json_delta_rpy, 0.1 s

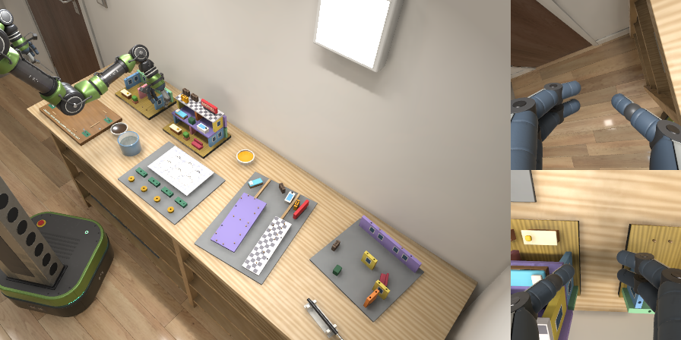R 491 -550 969, 0 0 -100, 37 93 0, 47, tips 0 -33 145, 12 31 147, -12 31 147. L 653 150 991, 43 -2 -90, -73 -60 -33, 34, tips 0 26 145, 12 -25 146, -12 -25 147. Base. Camera -858 -1265 2233, 63 13 -76, 21 -98 1

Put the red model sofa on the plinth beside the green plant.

{"right": {"grip": 0.38}, "base": {"forward": -8.2, "left": -14.3, "turn_left": 0.0}}
